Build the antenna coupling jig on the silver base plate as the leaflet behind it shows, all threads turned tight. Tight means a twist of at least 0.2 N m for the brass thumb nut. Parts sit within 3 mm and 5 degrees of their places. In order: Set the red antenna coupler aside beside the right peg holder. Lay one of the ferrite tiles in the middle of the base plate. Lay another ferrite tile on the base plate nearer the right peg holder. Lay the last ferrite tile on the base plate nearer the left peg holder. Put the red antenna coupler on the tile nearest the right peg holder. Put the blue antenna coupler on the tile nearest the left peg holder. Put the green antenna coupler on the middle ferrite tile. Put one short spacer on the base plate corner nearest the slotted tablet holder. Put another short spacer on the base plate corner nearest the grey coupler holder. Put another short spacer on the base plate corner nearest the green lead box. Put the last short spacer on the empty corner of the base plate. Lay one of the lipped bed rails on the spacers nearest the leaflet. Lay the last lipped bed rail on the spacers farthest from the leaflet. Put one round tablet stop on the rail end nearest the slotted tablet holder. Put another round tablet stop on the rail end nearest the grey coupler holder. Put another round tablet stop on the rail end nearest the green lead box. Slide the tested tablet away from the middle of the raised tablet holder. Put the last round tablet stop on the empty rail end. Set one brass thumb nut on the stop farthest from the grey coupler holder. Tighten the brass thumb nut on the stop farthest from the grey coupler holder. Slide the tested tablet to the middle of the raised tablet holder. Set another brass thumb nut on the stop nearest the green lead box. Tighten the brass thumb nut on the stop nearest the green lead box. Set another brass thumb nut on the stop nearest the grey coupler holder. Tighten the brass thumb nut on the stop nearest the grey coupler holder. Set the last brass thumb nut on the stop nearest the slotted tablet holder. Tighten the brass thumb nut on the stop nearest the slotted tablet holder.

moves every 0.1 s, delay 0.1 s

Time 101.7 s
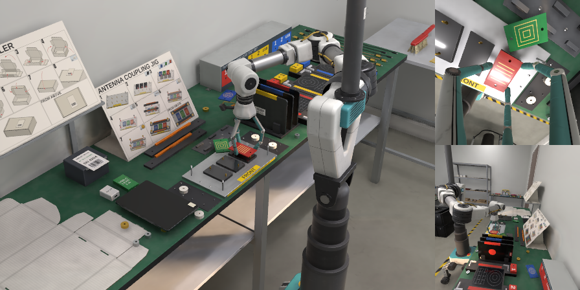C534 R524836751500600502562499579073t500455700i536521700m464521700e598754798

R501501498
R501504498500501500500
R501505498
R500505499
R500504499
R500504499
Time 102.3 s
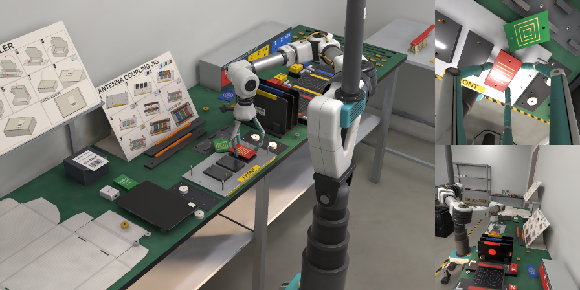C534 R524838751500600502563499578073t500455700i536521700m464521700e598755797

R500504499
R500505499
R500504499
R500504498
R501503498
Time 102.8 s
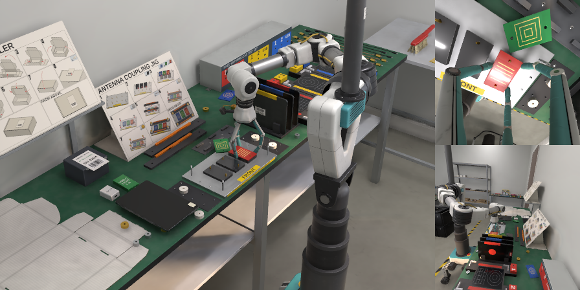C534 R524840751500600502563499578073t500455700i536521700m464521699e598756797

hold
R501501499
R500499499
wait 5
Rt500505499i499496499m502496499
R501499499t500501500i500499500m500499500
Rt500499500i501500500m499500500
Rt500499500i502501500m498501500
Rt500498500i502501500m498501500
Rt500498500i503501500m497501500
Rt500497500i503501500m497501500
Rt500499500i504502500m497502500
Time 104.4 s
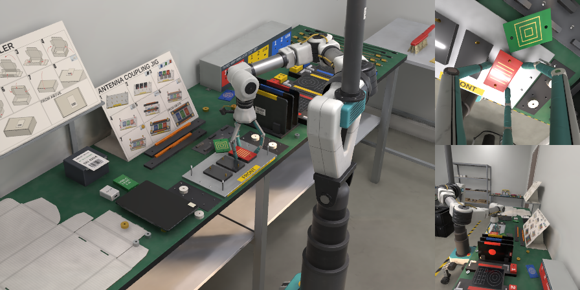C534 R524840751500600502563499578080t500451700i539522700m461523699e598756797

R500496498t500501500
R500490498
R500483498m499500500
R500478499
R500472499
R500465499
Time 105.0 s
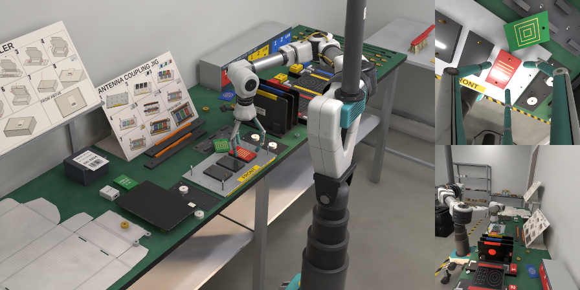C534 R524836751500600502563499578084t500451700i542524700m458524699e598754797

R500456499
R500447499
R500442499
R501441498
R501445498
